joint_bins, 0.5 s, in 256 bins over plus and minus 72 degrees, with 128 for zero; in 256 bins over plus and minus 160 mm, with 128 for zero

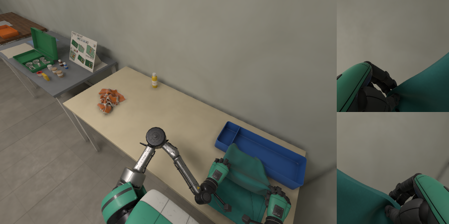R joints 83 53 -55 110 29 -30 48, 696 -98 957, 67 37 -64, 57 29 77, 0, tips 20 46 121, 23 63 127, 3 60 126, -13 53 122, -28 55 109. L joints 136 32 -110 125 23 -104 108, 605 98 955, 72 26 -65, -61 -21 -76, 0, tips 18 -47 120, 22 -61 126, 5 -59 125, -12 -54 122, -28 -55 110. Torso joints 90. Base. Camera 159 -49 1761, 36 57 -74, 85 -52 1

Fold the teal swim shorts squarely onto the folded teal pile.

127 129 128 129 127 128 129 0 128 128 128 128 128 128 128 128 128 128 128 128 128 128 128 128 128 128 128 128 128 128 0 128 128 128 128 128 128 128 128 128 128 128 128 128 128 128 128 128 128 128
